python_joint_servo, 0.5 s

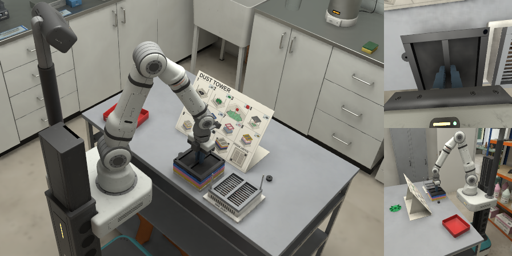R joints 25 15 135 0 30 -27, 382 -151 933, 0 0 -100, 2 -100 0, 11. Torso joints 512. Base. Camera -685 -1038 2283, 57 50 -65, 70 -72 6
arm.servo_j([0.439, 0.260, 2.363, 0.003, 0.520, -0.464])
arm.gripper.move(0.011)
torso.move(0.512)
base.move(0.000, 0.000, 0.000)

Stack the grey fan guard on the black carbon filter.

arm.servo_j([0.440, 0.273, 2.369, 0.003, 0.501, -0.466])
arm.gripper.move(0.026)
